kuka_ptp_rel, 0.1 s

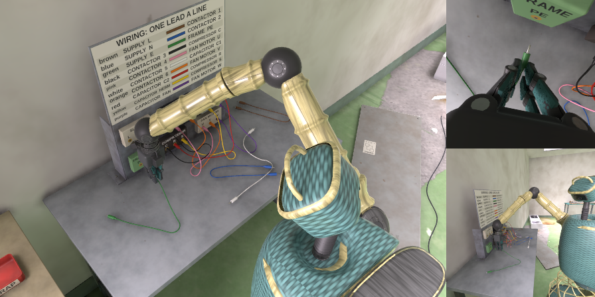R joints 135 2 43 95 -39 -54 51, 718 110 79, 3 1 -100, 8 -100 -1, 10. Torso joints 458. Base. Camera -189 483 1193, 55 -42 -72, -61 -79 0

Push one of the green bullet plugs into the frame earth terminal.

PTP_REL {A1 -0.57, A2 -0.24, A3 -0.10, A4 -1.19, A5 0.13, A6 -0.38, A7 -0.57}
GRIP(0.0)
